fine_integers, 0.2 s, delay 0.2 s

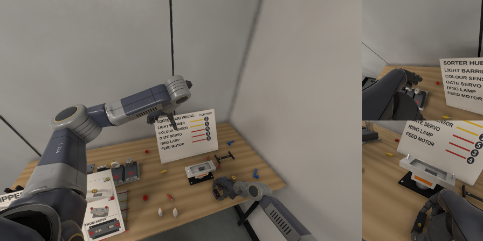R 472 -95 30, -18 28 -94, 84 54 0, 25, tips 15 19 125, 15 74 125, 6 44 74, -10 40 66, -21 39 59. L 558 195 383, 13 -8 -99, -36 -93 3, 96, tips 15 12 123, 21 -106 124, 4 -106 125, -13 -107 122, -28 -104 102. Base. Camera 119 19 755, 77 18 -61, 22 -98 0
47153,-9480,3027,-13530,-24914,-2379,2456,1525,1935,12470,1545,7402,12532,638,4380,7394,-977,4023,6556,-2141,3939,5931,55800,19510,38287,30246,-5628,2265,9600,1502,1197,12309,2112,-10565,12424,399,-10618,12530,-1257,-10691,12154,-2816,-10436,10223,0,0,0

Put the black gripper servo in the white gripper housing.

47179,-9508,3058,-13530,-24914,-2380,707,1596,2870,12332,1585,6425,12432,644,4334,7022,-971,4111,6203,-2101,3979,5673,55793,19498,38295,30240,-5626,2276,9600,1501,1195,12310,2112,-10563,12425,399,-10616,12531,-1257,-10692,12153,-2816,-10435,10223,-21,14,1
